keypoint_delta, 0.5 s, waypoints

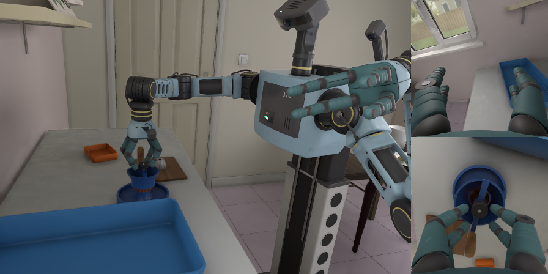R -168 368 837, 0 100 0, -85 0 -53, 35, tips 19 -25 131, 19 25 131, -19 25 131, -19 -25 131. L 178 72 417, -87 22 -43, -37 26 89, 112, tips 19 66 131, 19 -66 131, -19 -66 131, -19 66 131. Base. Camera 495, 2 31 95, 100 -7 0

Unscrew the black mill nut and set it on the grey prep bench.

R519500500493500438509500560t500500500i500500500m500500500r500500500 L500500500 B500500500
